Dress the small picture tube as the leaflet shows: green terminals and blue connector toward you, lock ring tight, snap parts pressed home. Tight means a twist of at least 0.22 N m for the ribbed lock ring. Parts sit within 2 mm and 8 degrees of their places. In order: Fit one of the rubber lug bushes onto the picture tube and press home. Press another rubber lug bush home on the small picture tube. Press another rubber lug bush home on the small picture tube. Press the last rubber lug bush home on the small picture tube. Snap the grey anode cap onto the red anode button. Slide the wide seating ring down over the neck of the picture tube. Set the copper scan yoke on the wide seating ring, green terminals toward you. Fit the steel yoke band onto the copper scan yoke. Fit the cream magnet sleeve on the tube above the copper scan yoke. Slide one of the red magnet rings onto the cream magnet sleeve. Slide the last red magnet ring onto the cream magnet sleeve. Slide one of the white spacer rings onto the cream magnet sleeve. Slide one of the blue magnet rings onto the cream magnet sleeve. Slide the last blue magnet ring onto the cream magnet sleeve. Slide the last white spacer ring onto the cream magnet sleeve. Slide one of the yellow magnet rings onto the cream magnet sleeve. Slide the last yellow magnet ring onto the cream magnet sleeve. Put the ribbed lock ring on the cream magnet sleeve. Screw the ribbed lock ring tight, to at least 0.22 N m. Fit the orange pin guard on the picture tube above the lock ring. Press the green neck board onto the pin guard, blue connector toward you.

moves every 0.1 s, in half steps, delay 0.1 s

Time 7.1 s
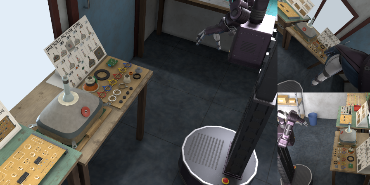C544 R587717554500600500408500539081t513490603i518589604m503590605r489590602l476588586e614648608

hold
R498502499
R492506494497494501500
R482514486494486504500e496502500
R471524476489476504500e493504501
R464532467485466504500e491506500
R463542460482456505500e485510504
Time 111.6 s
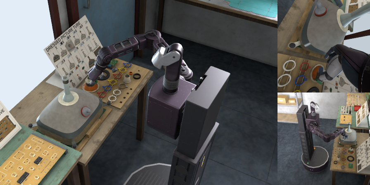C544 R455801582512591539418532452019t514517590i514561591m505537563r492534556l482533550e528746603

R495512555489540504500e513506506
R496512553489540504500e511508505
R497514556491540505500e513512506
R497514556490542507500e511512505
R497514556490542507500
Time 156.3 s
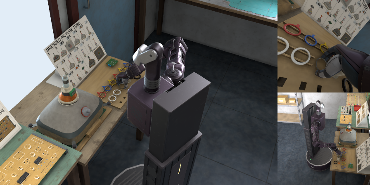C544 R487836611499600500426500567040t513512605i518564606m503565605r490559603l477573592e561756603

Ri499493499m500495499r500499500l500499500
hold
Rt500511498l500499500
hold
hold
R498498499
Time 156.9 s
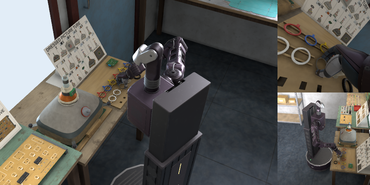C544 R487836611500600500426500567039t513513605i517564605m503564605r490558603l477571592e561756603

R500494500i500493499l500499500
R498486499
R499478497
R496464494500496500500e506476501
R493450490500494500500e506466501
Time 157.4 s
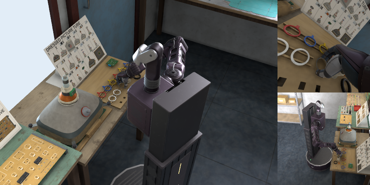C544 R486834611500600500426500567039t513513604i518564605m503564605r490558603l477570592e561754603

R482434481500486500500
R472420470500480500500
R461408459500472500500e498462499
R455404449501468498500e491458500
R448402444500466500500
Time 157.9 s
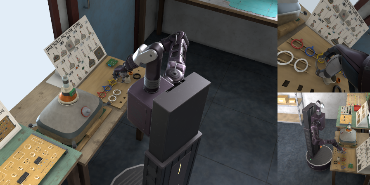C544 R482818606500600500418500557039t513513604i518564605m503564605r490558603l477570592e562746603

R444402440500464500500
R443406437500466500500
R441406436500466500500
R440408434500466500500
R438412433500466500500e447438487
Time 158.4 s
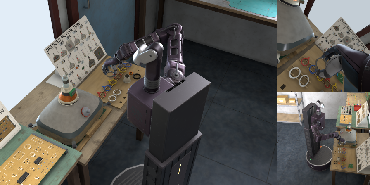C544 R467793591500600500404500530039t513513604i518564605m503564605r490558603l477570592e552731602

R436414432500466500500
R434414431500466500500
R435416430500466500500
R434418427499464502500
R432422426499466502500
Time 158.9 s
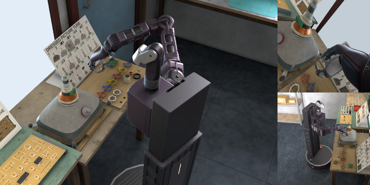C544 R452773575500600501400500502039t513513604i518564605m503564605r490558603l477570592e536719597

R432424426500466500500e427472472
R429426423500466500500e421474465
R427430422500466500500e419480462
R426438419499466502500e414488457
R426444419499466502500e412494452
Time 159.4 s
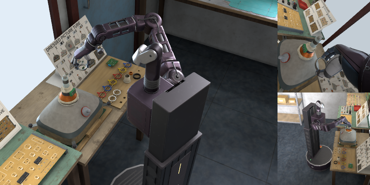C544 R437757560500600500403500476039t513513604i518564605m503564605r490558603l477570592e521714591

R430462425499470502500e418502453
R438478433500474500500e424508453
R456500452500484500500
R474518469499492502500
R489520486
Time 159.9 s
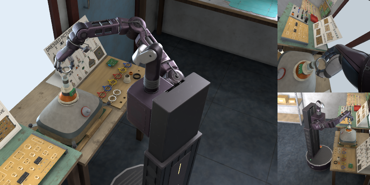C544 R422749543500600500411500454039t513513604i518564605m503564605r490558603l477570592e503714580

hold
R500502496500500500500
hold
hold
R501500498
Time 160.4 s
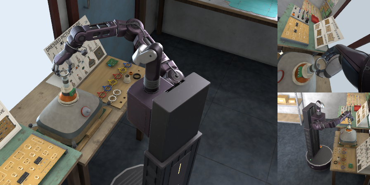C544 R420751542500600500411500453039t513513604i518564605m503564605r490558603l477570592e501716580

R501502498
R503518499498500499500
R503538499
R503556499497500501500
R501562498
R501562498e500522511
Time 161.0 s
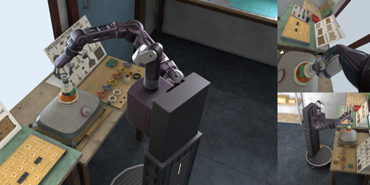C544 R421758542500600499412499453039t513513604i518564605m503564605r490558603l477570592e501719582

R501556498
R501542498
R501530498
R501520498
R502516496
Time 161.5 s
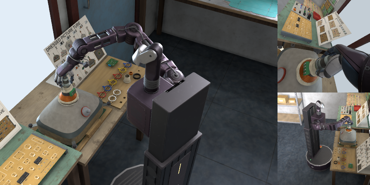C544 R421770542499600498411498453039t513513604i518564605m503564605r490558603l477570592e501724584

R501512498
R499510497
hold
hold
R501500498
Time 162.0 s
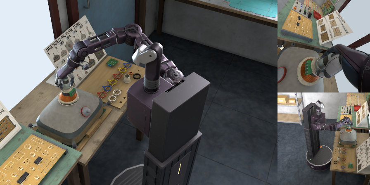C544 R421773542499600498412498453039t513513604i518564605m503564605r490558603l477570592e500725584

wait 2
Rt500506499i500496499m501497499l500499500
Rt500501500i500499500m500499500l500499500
Rt500498500i500502500m500502500r500502500l500502500
Rt500497500i500504500m500504500r500504500l500504500
Rt500494500i500507500m500507500r500510500l500505500
Ri500506500r500512500l500502500
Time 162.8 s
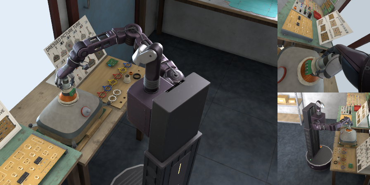C544 R421773542499600498412498453043t512511604i518566605m503566605r490559603l477572592e500725584

Rt500497500r500510500
hold
Rt500501500
hold
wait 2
R501486498t500502500i500499500m501499500r500498499l500497500
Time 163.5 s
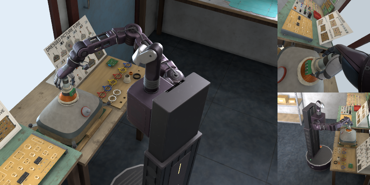C544 R421773542499600498412499453052t512507604i518572605m503572605r490572603l477574592e500725584

R501468498t501507500i500497500m501498500
R501446498500500500500t500503500i500499500m500499500
R501430498t500507500i500496500m500498500r500499500e505468489
R505414502t500499500i500499500e509460489
R514408513t500498500e518460493
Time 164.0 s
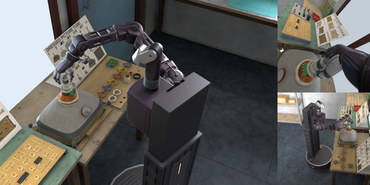C544 R421760542499600498412499453043t513513604i518568605m503570605r490569602l477571592e501720583

R539428539e542474519
R562462567500498500500e565494542
R577494587e581512558
R579516588501496498500e584526557
R576532584e582534552
